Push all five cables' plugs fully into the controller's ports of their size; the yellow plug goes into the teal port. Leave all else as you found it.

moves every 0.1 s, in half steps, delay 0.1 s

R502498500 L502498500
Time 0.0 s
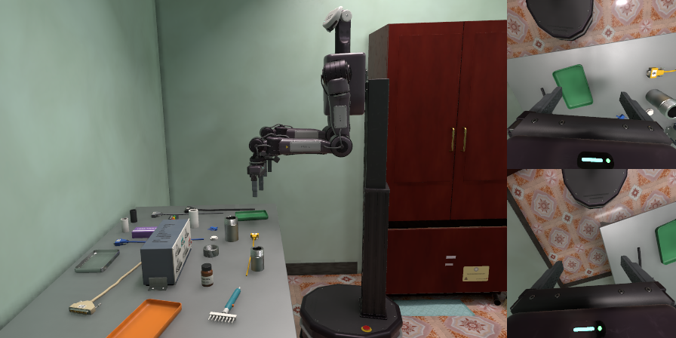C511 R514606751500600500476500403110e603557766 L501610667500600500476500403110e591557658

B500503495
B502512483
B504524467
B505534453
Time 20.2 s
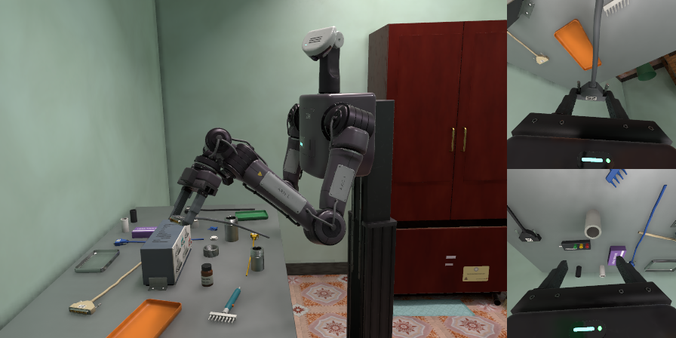C511 R424607659450587504501506400092e528597630 L451576475457580459565496424054e544590495

R480528598498502500500 L494510531486546498500
R480528598498502502500 L493510533484546500500e510518558
R483528597498502502500 L493510533484546500500
R483528597498502500500 L494510531484544502500
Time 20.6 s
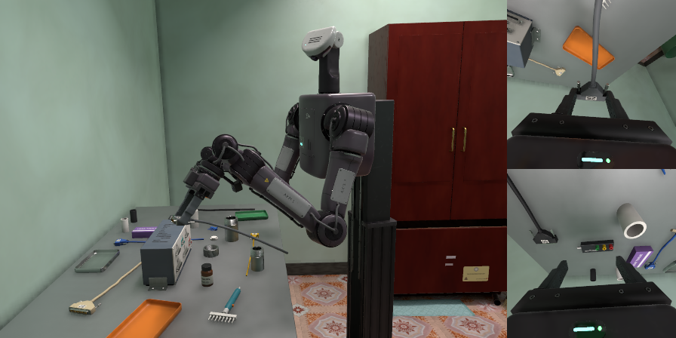C511 R419614680450587502501503400092e518594632 L449579482445577467534485407054e547595506

R481528596498502500500 L494510529481540503500
R481526592 L496508528481538503500
R485522579500502502500 L497506522485532504500
R489516565500504502500 L498506518487526504500
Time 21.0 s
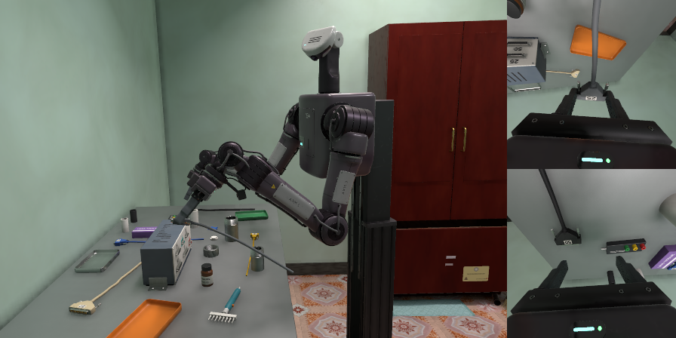C511 R414621701450587501501501400092e509588643 L447581489435572476504472404054e551597516

R493512550500502500500 L498504512489520505500
R497506534 L501504508492514503500
R499502520 L501502504496508501500
R501500508500502500500
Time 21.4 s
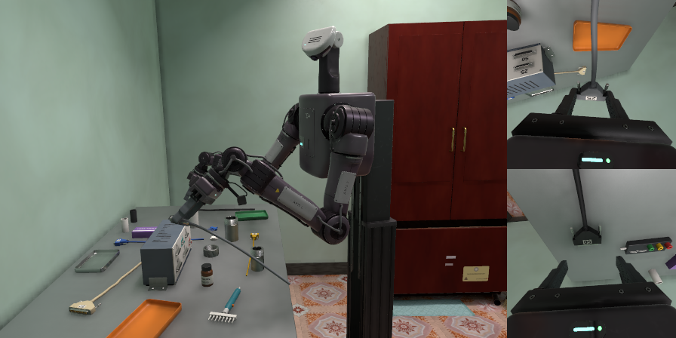C511 R412624711450587500500500400092e506584652 L446582492430569481491465407054e553598520

L502498498500502500500
L502498498
hold
hold
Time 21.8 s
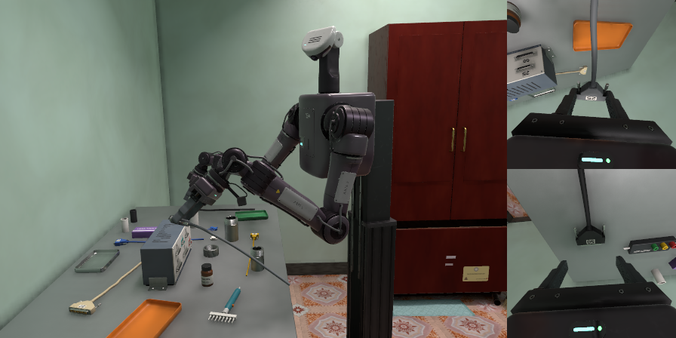C511 R412625714450587501499500400092e505584653 L446583493429568482488463408054e553598521

hold
hold
R503496496 L503498496
hold
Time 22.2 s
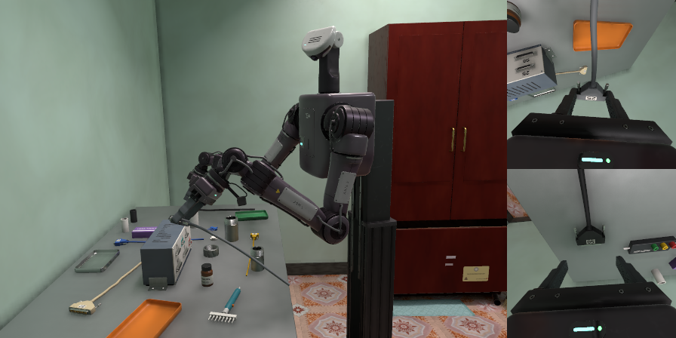C511 R412625713450587501499500400092e505584653 L446583493429568482488463408054e553598521

R503496496 L503500496
hold
hold
R504510499
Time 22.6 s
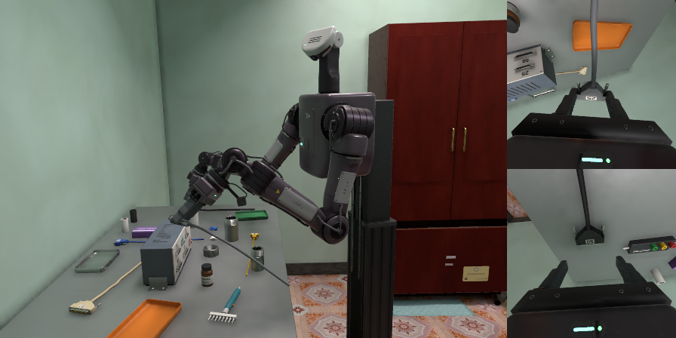C511 R412624713450587501499500400092e506584653 L446583492429568482488463408054e553598521

R502528498
R502546500
R502556500
R502554498
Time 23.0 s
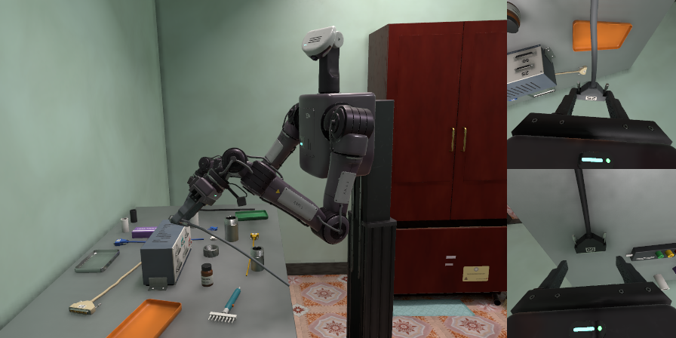C511 R412632713450587501499500400092e507584654 L446583492429568482488463408054e553598521

R502542498
R504526499
R504514499
R502506498
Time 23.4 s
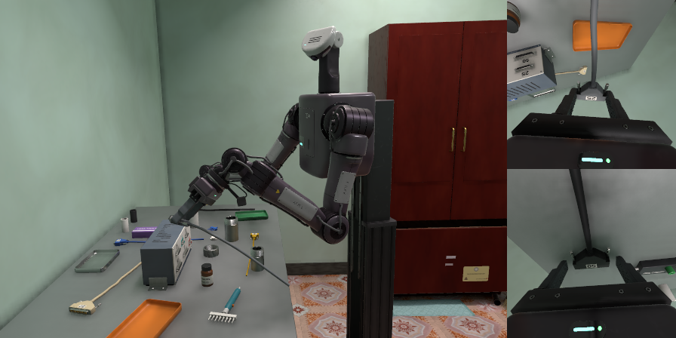C511 R412641713450587501499500400092e508584655 L446583492429568482488463408054e553598521

hold
R502496498
R502496498500500502460
R502496498500500502460
